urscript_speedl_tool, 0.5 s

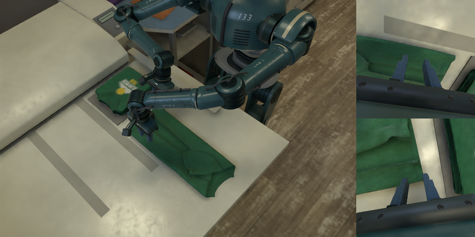R -132 1080 887, -19 97 -16, -70 -2 71, 32. L -169 1062 708, 1 100 1, -71 0 70, 32. Base. Camera 2040, -4 80 59, 100 5 0

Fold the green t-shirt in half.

speedl(in_tool([0.000, -0.070, -0.001, 0.00, 0.00, 0.00]), a=5) # right
rq_move(182) # right
speedl(in_tool([0.000, 0.000, 0.000, 0.00, 0.00, 0.00]), a=5) # left
rq_move(180) # left
set_base([0.000, -0.073, -0.002])
